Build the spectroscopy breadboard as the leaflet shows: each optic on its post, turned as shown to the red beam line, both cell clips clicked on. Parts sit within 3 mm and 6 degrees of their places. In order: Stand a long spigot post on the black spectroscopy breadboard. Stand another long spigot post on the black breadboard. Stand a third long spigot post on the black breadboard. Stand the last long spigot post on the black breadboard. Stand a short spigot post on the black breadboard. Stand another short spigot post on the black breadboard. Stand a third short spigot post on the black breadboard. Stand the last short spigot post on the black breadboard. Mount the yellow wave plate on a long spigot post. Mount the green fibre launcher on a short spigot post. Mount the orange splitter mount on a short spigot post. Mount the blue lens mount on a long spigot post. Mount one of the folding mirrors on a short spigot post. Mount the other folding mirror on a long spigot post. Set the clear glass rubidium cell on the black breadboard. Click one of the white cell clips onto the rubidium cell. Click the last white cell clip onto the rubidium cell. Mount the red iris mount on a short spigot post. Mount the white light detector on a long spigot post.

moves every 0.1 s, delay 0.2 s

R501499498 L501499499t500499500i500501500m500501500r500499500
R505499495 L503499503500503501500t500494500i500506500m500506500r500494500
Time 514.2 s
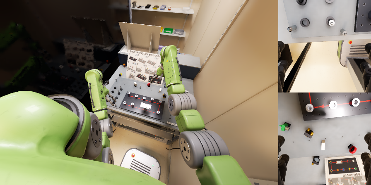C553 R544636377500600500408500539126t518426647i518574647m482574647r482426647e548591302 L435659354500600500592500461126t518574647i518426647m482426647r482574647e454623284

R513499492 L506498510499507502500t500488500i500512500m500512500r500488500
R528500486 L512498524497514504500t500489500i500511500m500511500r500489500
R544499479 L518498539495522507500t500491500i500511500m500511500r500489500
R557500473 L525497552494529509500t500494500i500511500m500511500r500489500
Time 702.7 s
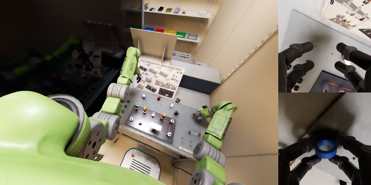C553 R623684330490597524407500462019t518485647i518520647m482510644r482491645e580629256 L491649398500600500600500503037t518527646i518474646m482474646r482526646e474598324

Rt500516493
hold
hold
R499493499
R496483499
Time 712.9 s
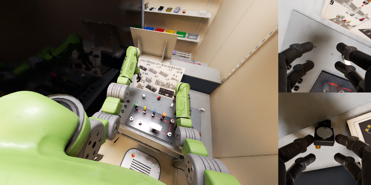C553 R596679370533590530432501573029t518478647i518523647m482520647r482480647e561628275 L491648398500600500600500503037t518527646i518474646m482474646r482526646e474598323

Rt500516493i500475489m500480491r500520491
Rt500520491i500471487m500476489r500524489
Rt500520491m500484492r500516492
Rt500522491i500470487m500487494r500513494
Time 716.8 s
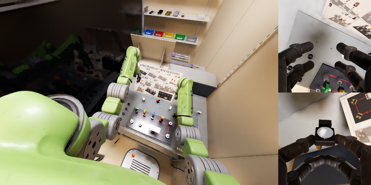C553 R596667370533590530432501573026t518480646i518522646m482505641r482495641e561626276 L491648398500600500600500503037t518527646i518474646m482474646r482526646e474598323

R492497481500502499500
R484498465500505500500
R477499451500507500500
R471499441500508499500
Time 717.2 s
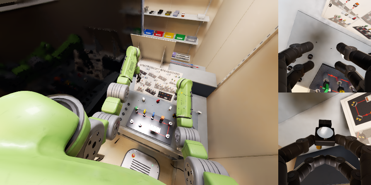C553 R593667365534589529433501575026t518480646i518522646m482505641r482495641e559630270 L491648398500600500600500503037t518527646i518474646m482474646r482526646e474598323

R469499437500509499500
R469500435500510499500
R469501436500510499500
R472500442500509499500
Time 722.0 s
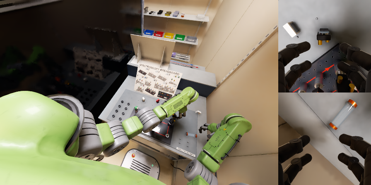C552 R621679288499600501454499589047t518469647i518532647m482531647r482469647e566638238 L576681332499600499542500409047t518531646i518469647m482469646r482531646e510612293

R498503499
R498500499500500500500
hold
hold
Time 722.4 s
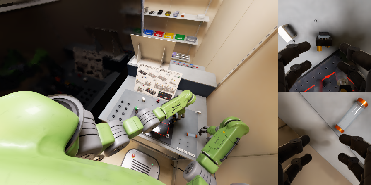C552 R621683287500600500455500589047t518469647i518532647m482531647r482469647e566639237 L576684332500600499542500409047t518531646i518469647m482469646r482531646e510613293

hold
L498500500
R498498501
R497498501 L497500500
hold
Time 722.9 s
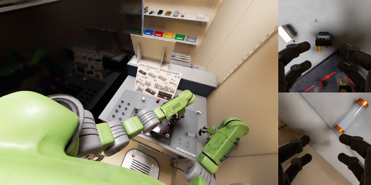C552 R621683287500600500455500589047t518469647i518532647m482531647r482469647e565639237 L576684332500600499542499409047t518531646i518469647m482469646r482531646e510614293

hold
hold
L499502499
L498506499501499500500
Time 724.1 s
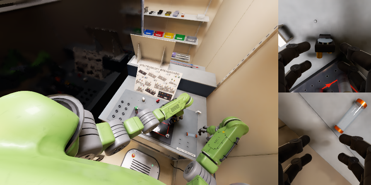C552 R621682288500600500455500589047t518469647i518532647m482531647r482469647e565639237 L576691332500600500543500410047t518531646i518469647m482469646r482531646e510616293

hold
hold
hold
L499499499
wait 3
Lt500495500i500506500m500505500r500495500
L498499500t500489500i500511500m500510500r500489500
Lt500489500i500512500m500511500r500489500
Lt500489500i500511500m500511500r500489500
Lt500497499i500506498m500504499r500496499
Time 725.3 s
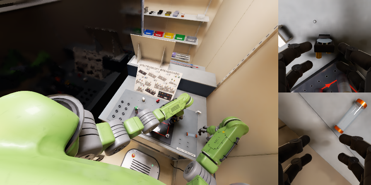C552 R621683288500600500455500589047t518469647i518532647m482531647r482469647e565639237 L576691332500600500543500410032t518524646i518476647m482475646r482525646e510616293

Lt500490496i500517493m500512495r500487495
Lt500482492i500527487m500521490r500479490
Lt500480491i500528487m500521490r500479490
L498498499t500477491i500530487m500516493r500485493
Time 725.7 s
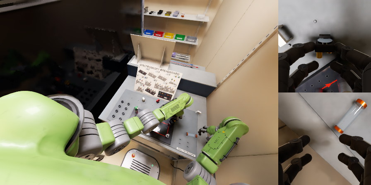C552 R621683288500600500455500589047t518469647i518532647m482531647r482469647e565639237 L576691332500600500543500410027t518522647i518479646m482487643r482513643e510616293

L498490499m500512495r500488495
L499479499
L499462499
L498447498500499500500
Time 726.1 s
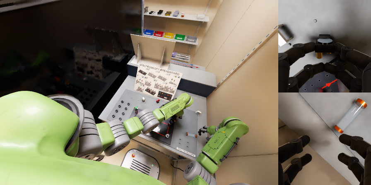C553 R621683288500600500455500589047t518469647i518532647m482531647r482469647e565639237 L576689332500600500543500410026t518521646i518479646m482495641r482506641e509615292

L494440490500491500500
L490444479499482500500
L484459464499469500500
L479476453499458501500
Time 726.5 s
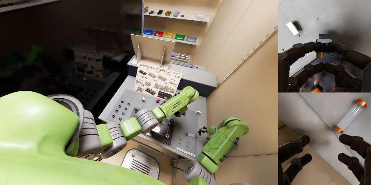C553 R621683287499600500455500589047t518469647i518532647m482531647r482469647e565639237 L574668330501600501550500414026t518520646i518479646m482494641r482505641e506610289

L476490446499450501500
L477497445499448501500
L477501445499448500500
L478503448498449500500e476514477
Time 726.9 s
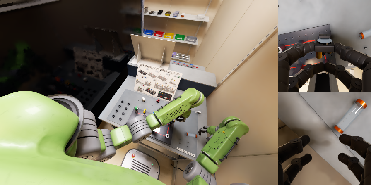C552 R621682288499600500455500589047t518469647i518532647m482531647r482469647e566639237 L567658311502600501591499458026t518520646i518479646m482494641r482505641e496616278

L481512457498455500500e477512482
Re500499500 L485521467499465501500e483516487
L490525479499479501500
L495521490499490501500
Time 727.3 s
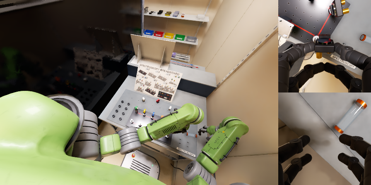C552 R621682288500600500455500589047t518469647i518532647m482531647r482469647e566638238 L559662292502600501597497524026t518520646i518479646m482494641r482505641e486623270

L498512497499496500500
L498504499
hold
hold
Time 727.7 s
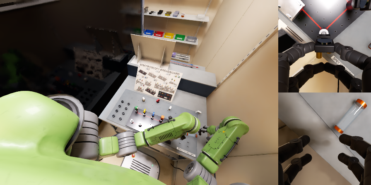C552 R621682288500600500454500589047t518469647i518532647m482531647r482469647e566638238 L557669288502600501592498538026t518520646i518479646m482494641r482505641e484627269

L498500499
L498502499
L498504500
L498504500500501500500
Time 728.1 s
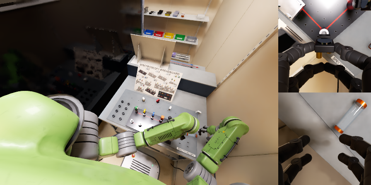C552 R621682288500600500455500589047t518469647i518532647m482531647r482469647e566638238 L557669288502600501592498538026t518520646i518479646m482494641r482505641e484627269

L499504500
L499504499
L498504499
L498504499
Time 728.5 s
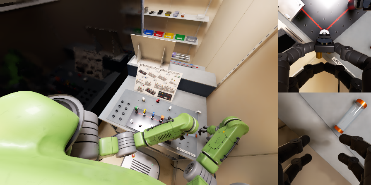C552 R621682288500600500455500589047t518469647i518532647m482531647r482469647e566638237 L557671288501600501593499537026t518520646i518479646m482494641r482505641e484628268

L499504500
L499503500
hold
hold
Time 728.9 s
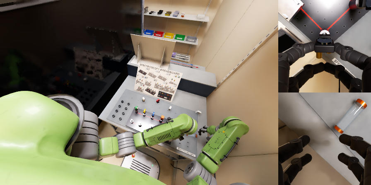C552 R621682288500600500455500589047t518469647i518532647m482531647r482469647e566638238 L557673288501600501593498537026t518520646i518479646m482494641r482505641e483629269

Rt500503500i500496500m500497500r500503500 Lt500486495i500521493m500508496r500492496
Rt500505499i500493499m500493499r500507499 Lt500497499i500505499m500502499r500498499
Rt500501500i500499500m500499500r500501500 Lt500501500i500499500m500499500r500501500
Rt500503499i500496499m500496499r500504499 Lt500501500i500499500m500499500r500501500
Rt500500501i500501500m500501500r500499500 Lt500501500i500499500m500498500r500502500
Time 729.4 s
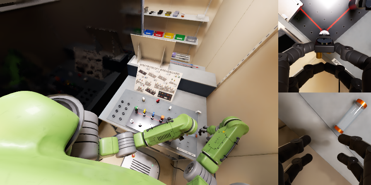C552 R621682288500600500455500589039t518472646i518528646m482528646r482472646e566638238 L557673288501600501593498537028t518522646i518478647m482494641r482506641e483629269

Lt500502500i500498500m500498500r500502500
Rm500501501 Lt500507500i500494500m500489502r500511502
Lt500510500i500490500m500481504r500519504
Lt500507500i500493500m500482504r500519504
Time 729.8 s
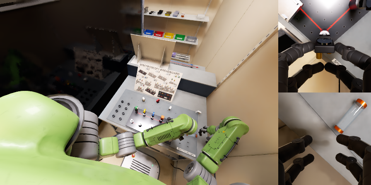C552 R621682288500600500455500589039t518472647i518528646m482528646r482472646e566638238 L557673288501600501593499537033t518524647i518475647m482491642r482509642e483629268

Lt500502500i500497500m500487503r500513503
Lm500493501r500507501
Lm500496501
hold
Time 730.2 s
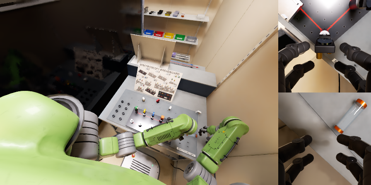C552 R621682288500600500455500589040t518472647i518528646m482528647r482472646e566638238 L557673288501600501593499537048t518532647i518468647m482472646r482528646e483629268

Lr500501500
Lm500499500
L499499499
R497498500500502500500 L499496499
R493499502500507500500 L499487499
R486500506500516500500 L497480501
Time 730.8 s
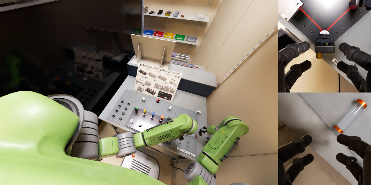C552 R621682288499600500455500590040t518472647i518528646m482528647r482472646e566638238 L557673288501600501593498537047t518531647i518468647m482469647r482531646e483629268

R476500511500528500500 L494483505
R468501514500537500500 L489489511
R468505513500537500500 L480495523
R473510511500530500500 L471498534
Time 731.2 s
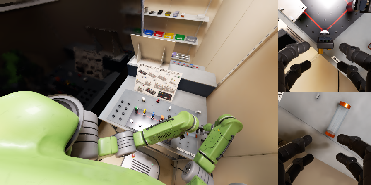C552 R612682292500600500491500600040t518472647i518528646m482528647r482472646e562640237 L555666290502600501593498537047t518531647i518468647m482469647r482531646e483626269

R483515507501518500500 L462500544
R492515503501508500500 L457500549500500501500
R497509500 L453500551
L450500551
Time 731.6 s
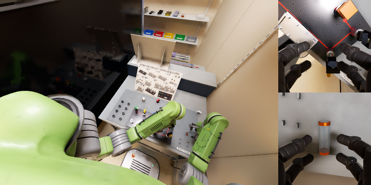C552 R605688295500600500520500598040t518472647i518528646m482528647r482472646e560643235 L541666307502600500593498537047t518531647i518468647m482469647r482531646e475625271

L446500550
R499499499500500500500 L442500548
L440499546
L438500543
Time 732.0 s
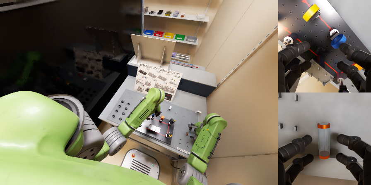C552 R605689295500600500521500598040t518472647i518528646m482528647r482472646e560643235 L519666328502600500593499537047t518531647i518468647m482469647r482531646e469623272

R500500499 L437500539501500502500
L437501536
L440505533
L445513528
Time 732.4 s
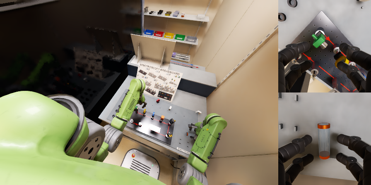C552 R605689295500600500521500598040t518472647i518528646m482528647r482472646e560643235 L494666345501600499593499537047t518531647i518468647m482469647r482531646e465621276

L455528521
L468537515
L483532508
L494521503
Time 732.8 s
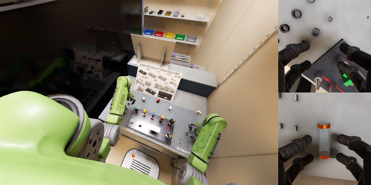C552 R605689295500600500521500598040t518472647i518528646m482528647r482472646e560643235 L475676355501600499593500537047t518531647i518468647m482469647r482531646e463625280

L499510500
L500503499
hold
hold
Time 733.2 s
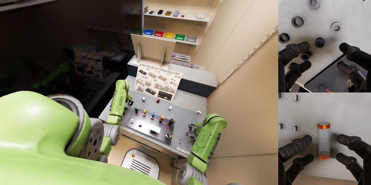C552 R605689295500600500521500598040t518472647i518528646m482528647r482472646e560643235 L473682356500600500593500537047t518531647i518468647m482469647r482531646e463627280

hold
hold
L501500499
R500500498
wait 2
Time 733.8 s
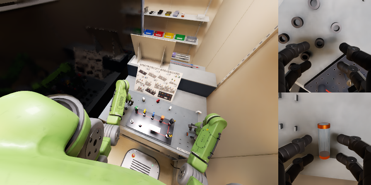C552 R605689295500600500521500598040t518472647i518528646m482528647r482472646e560643235 L473682356500600500593500537047t518531647i518468647m482469647r482531646e463627279

R500499499
hold
R500501500
R500505500
R500510499
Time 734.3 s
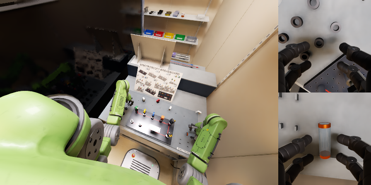C552 R605689295500600500521500598040t518472647i518528646m482528647r482472646e560643235 L474682356500600500593500537047t518531647i518468647m482469647r482531646e463627280

R500515499
R500514499
R499510499
R499505499
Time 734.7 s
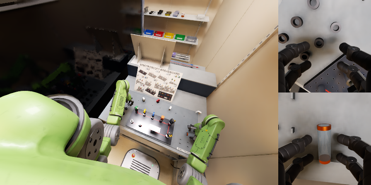C552 R606695295500600500521500598040t518472647i518528646m482528647r482472646e559644235 L474682356500600500593500537047t518531647i518468647m482469647r482531646e463627280

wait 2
Rt500502500i500499501m500498500
Rt500508500i500494501m500493500r500506501
Rt500513500i500488500m500488500r500511501
Rt500506499i500487499m500488499r500511500
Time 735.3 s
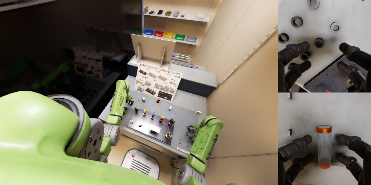C552 R605696295500600500520500598038t518474647i518528647m482527647r482472646e559645234 L474682356500600500593500537047t518531647i518468647m482469647r482531646e463627280

Rt500506500i500493500m500494500r500506500
Rt500502499i500498499m500499499r500502499
Rt500509497i500492497m500492497r500509497
Rt500513495i500483493m500483494r500517494
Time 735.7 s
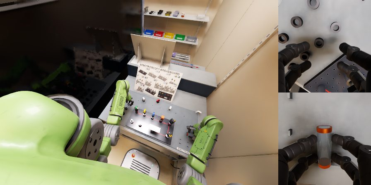C552 R605696295500600500521500598021t518482647i518519648m482518647r482480647e559645234 L474682356500600500593500537047t518531647i518468647m482469647r482531646e463627280

Rt500515494i500478491m500479491r500520492
hold
hold
R500492499
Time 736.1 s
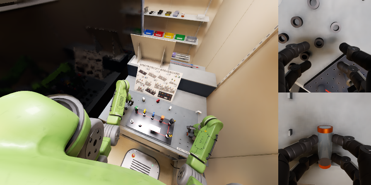C552 R605696295500600500521500598019t518484647i518518647m482517646r482482646e559645234 L474682356500600500593500537047t518531647i518468647m482469647r482531646e463627280

R499482500
R494466504500501500500
R487454508
R479450514500502500500
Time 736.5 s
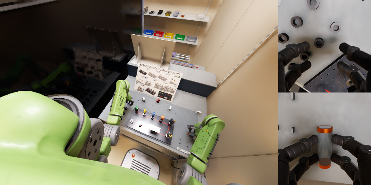C552 R604689296500600500521500598019t518484647i518518647m482517646r482482646e560643235 L473682356500600500593500537047t518531647i518468647m482469647r482531646e463627280

R471454519499502500500
R463459522499503500500
R452467524500503501500
R441477523500504501500
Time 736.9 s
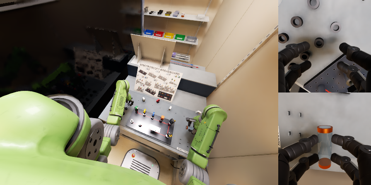C552 R593670303501600500524500597019t518484647i518518647m482517646r482483646e560635240 L473682356500600500593500537047t518531647i518468647m482469647r482531646e463627280

R433488518500504501500e486483501 Le500501501
R429496510500504501500e485488495 Le500502501
R427500501500504501500
R428501492501503501500
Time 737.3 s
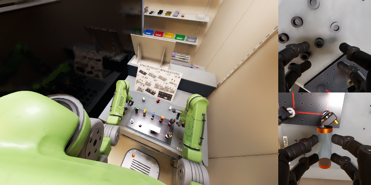C552 R567665311501600500529500596019t518484647i518518647m482517646r482483646e554628240 L474683356500600500593500537047t518531647i518468647m482469647r482531646e463629280

R431500484501503501500
R439501480500504501500
R453505481
R468509485500502502500 Le500496501
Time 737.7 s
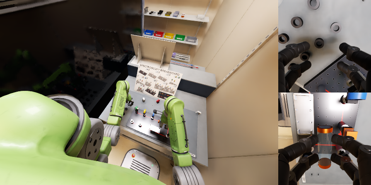C552 R539665306501600500534499594018t518484647i518518647m482517646r482483646e550630235 L474684356500600500593500537047t518531647i518468647m482469647r482531646e463629280

R483514491
R494514496
R499508498
hold
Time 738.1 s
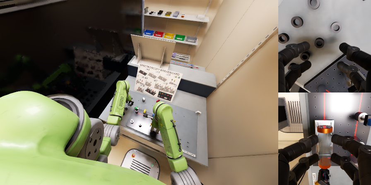C552 R530670303500600500536500593018t518484647i518518647m482517646r482483646e549635233 L474683356500600500593500537047t518531647i518468647m482469647r482531646e463628280

hold
hold
hold
hold
R501500499
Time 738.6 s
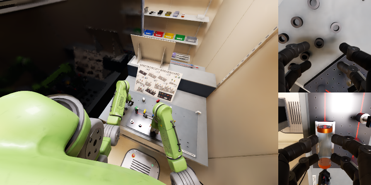C552 R530671302500600500536500593018t518484647i518518647m482517646r482483646e549635233 L474683356500600500593500537047t518531647i518468647m482469647r482531646e463628280

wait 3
R500501498500500499500
R501503498499500498500
R501504499499500497500
R500504500499500497500
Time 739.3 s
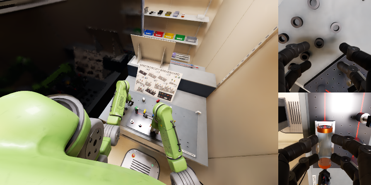C552 R530671302500600500536500593018t518484647i518518647m482517646r482483646e549636233 L474683356500600500593500537047t518531647i518468647m482469647r482531646e463628280

R499503500e499497502
R499503499e500498501
R498502499500500500500e500500501
R498502499e500502502
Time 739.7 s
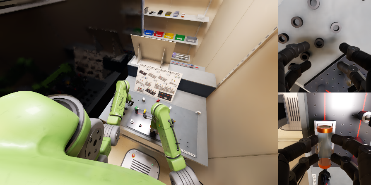C552 R530673303504600498536500593018t518484647i518518647m482517646r482483646e549635233 L474684356500600500593500537047t518531647i518468647m482469647r482531646e463628279

R499501499501500501500e500502499
R501502498501500503500
R502502498502500503500
R501502499501500503500
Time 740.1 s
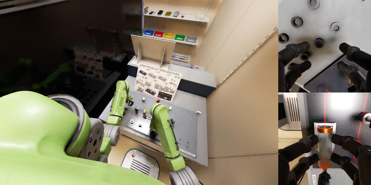C552 R530674303503600499536500593018t518484647i518518647m482517646r482483646e549636233 L474683356500600500593500537047t518531647i518468647m482469647r482531646e463628280

hold
hold
Rt500512495i500482492m500484494r500516494
Rt500505498i500492497m500493498r500507498
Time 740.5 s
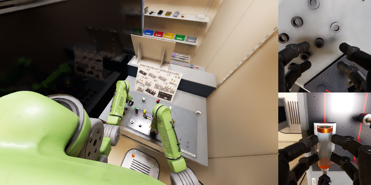C552 R530675303500600500536500593018t518484647i518518647m482517646r482482646e549637232 L474683356500600500593500537047t518531647i518468647m482469647r482531646e463628280

Rt500499500i500501500m500501500r500499500
Rt500499500
Rt500499500i500502500m500502500r500499500
Rt500499500i500502500m500503500r500499500
